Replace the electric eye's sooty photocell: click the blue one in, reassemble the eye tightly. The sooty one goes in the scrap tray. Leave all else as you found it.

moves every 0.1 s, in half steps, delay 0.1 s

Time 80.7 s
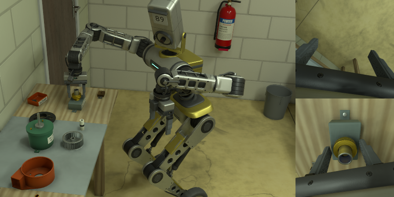C530 R422742670500600500401500483061e434681741 L523711566500600500550500413110e593669579

R500500500500416500500
R500500500500400500500
R499500502500394500500
R500500500500392500500e499506502
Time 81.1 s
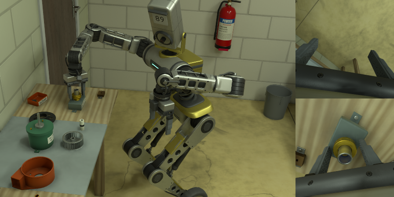C530 R422742670500600500439500421061e434682741 L523711566500600500550500413110e593669579

R500500500500392500500
R500500500500392500500
R500500500500392500500e499506502
R500500500500392500500
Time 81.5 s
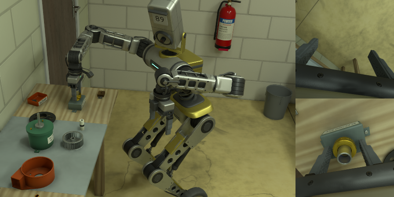C530 R422742670500600500505500400061e434684741 L523711566500600500550500413110e593669579

R500500500500392500500
R500502500500392500500e499508502
R500500500500392500500
R500498500500392500500
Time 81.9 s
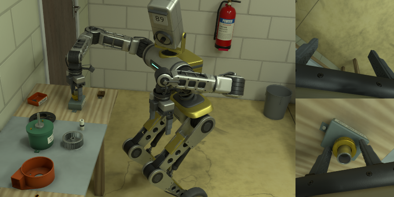C530 R422742670500600500575500434061e433686741 L523711566500600500550500413110e593669579

R500500500500392500500e499506502
R500502500500392500500
R500500500500392500500
R500500500500392500500e500502500
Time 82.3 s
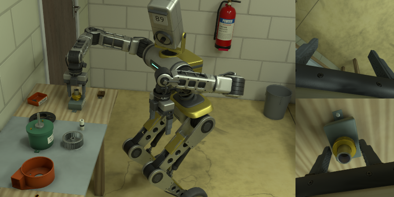C530 R422742670500600500600500509061e433688741 L523711566500600500550500413110e593669579

R500500500500392500500
R500500500500392500500
R500500500500392500500
R500500500500392500500e500500500
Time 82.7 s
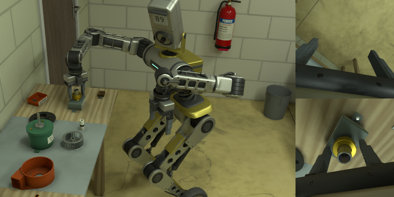C530 R422742670500600500563500578061e433689741 L523711566500600500550500413110e593669579

R500500500500390500500
R500500500500390500500
R500500500500392500500
R500500500500392500500e500500500
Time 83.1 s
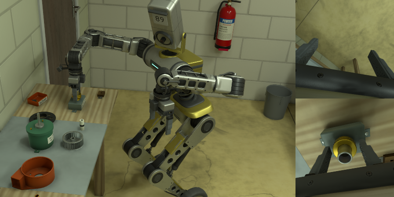C530 R422742670500600500487500599061e433690741 L523711566500600500550500413110e593669579

R500500500500392500500
R500500500500394500500
R500500500500408500500
R500500500500428500500
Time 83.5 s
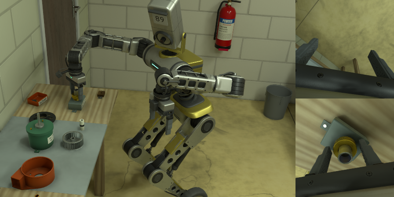C530 R422742670500600501421500561061e432691741 L523711566500600500550500413110e593669579

R500500500498458499500
hold
R500500500500498500500
hold
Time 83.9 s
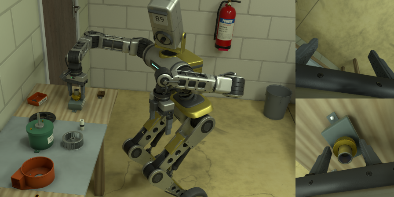C530 R422742670500600500408500538061e432692741 L523711566500600500550500413110e593669579

R500500500500500500460
R500500500500500500460
R501500498500500500460
R501500498500500500490
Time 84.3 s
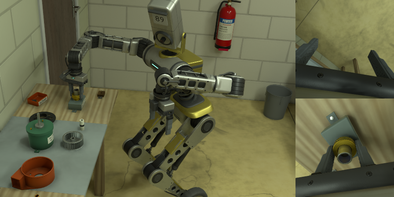C530 R421742670500600500407500538045e432692741 L523711566500600500550500413110e593669579

R501500498500506500490
R501500498500528500490e501490498
R501500498500556500500
R501500498500582500500
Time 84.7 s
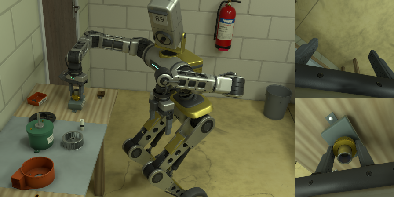C530 R421742670500600500414500551045e433690741 L523711566500600500550500413110e593670579

R501500498500598500500
R501500498500604500500e500496500
R500500500500606500500
R500500500500608500500e501490498
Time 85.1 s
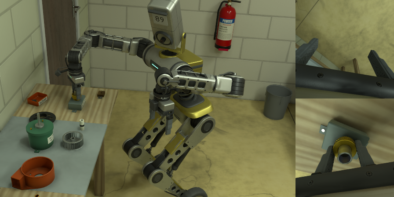C530 R421742670500600500478500597045e433690741 L523711566500600500550500413110e593669579

R501500498500606500500
R501500498500606500500
R501500498500606500500
R500500500500606500500e501490498
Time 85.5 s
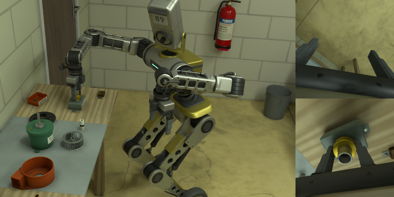C530 R421742670500600500545500589045e433689741 L523711566500600500550500413110e593669579

R500500500500604500500
R500500500500604500500
R500500500500606500500
R501500498500606500500e501492498
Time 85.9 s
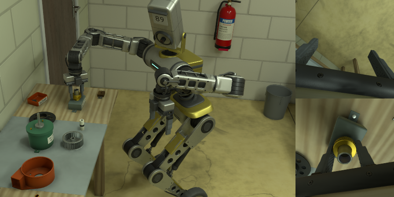C530 R421742670500600500595500532045e433688741 L523711566500600500550500413110e593669579

R501500498500606500500
R500500500500606500500e502486497
R500500500500606500500
R500500500500606500500
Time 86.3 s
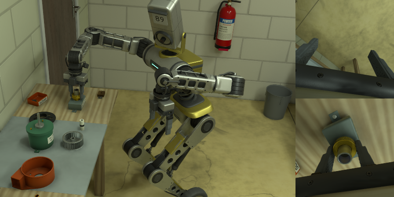C530 R421742670500600500589500455045e433685741 L523711566500600500550500413110e593670579

R501500498500606500500
R501500498500604500500e501492498
R501500498500602500500
R501500498500594500500
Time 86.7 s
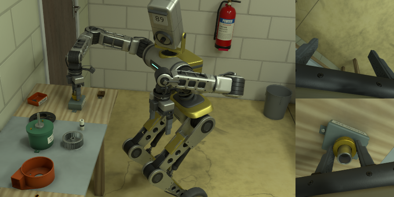C530 R421742670500600500523500403045e433684741 L523711566500600500550500413110e593669579

R501500498500580500500e503490499
R501500498500566500500
R501500498500556500500
R500500500500548500500
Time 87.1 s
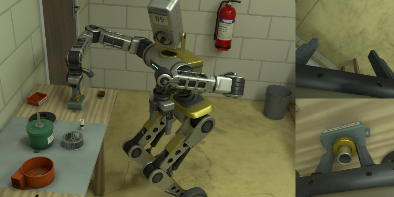C530 R422742670500600500481500402046e434683741 L523711566500600500550500413110e593670579

R500500500500536500500
R498500499500522500500
hold
hold
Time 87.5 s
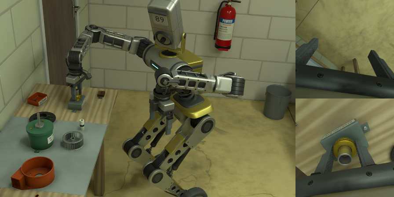C530 R422742670500600500463500407046e434683741 L523711566500600500550500413110e593669579

R500500500500504500529
hold
hold
hold
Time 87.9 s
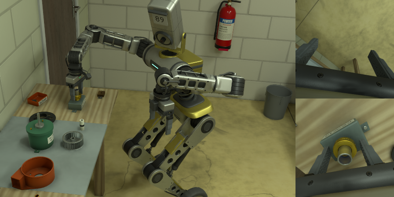C530 R422742670500600500462500407075e434683741 L523711566500600500550500413110e593669579

hold
R500488500
R500472500
R498450499
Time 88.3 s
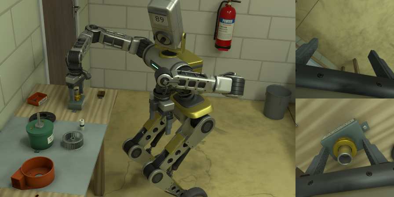C530 R422740670500600500462500408075e434682741 L523711566500600500550500413110e593669579

R499434502500500500503
R500424510e510464507
R501424523500500500505e512464518
R505434547e514474541
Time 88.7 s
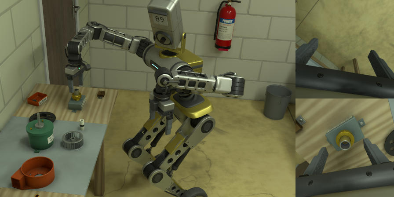C530 R422726672500600500462500408083e436675743 L523711566500600500550500413110e593669579

R508448566500500500505
R508458573
R507468568
R506478552
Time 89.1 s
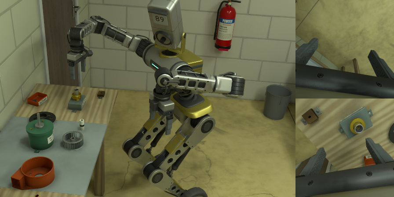C530 R423715685500600500462499408088e439674756 L523711566500600500550500413110e593669579

R504484534
R502492516
R499498504501500498503
hold
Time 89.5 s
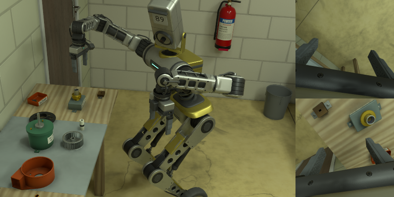C530 R424712691500600500462500408088e440674760 L523711566500600500550500413110e593669579

hold
hold
hold
hold
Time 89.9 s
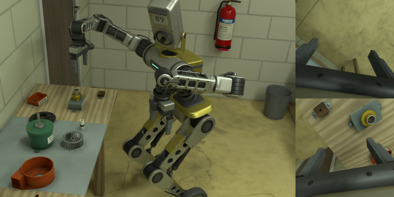C530 R424712692500600500462500408091e440674760 L523711566500600500550500413110e593669579

hold
hold
hold
hold
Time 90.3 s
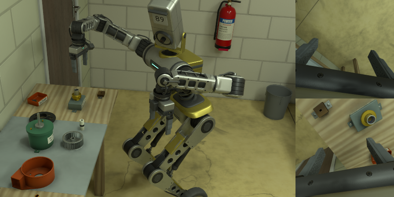C530 R424712691500600500462500408091e440674760 L523711566500600500550500413110e593669579

done
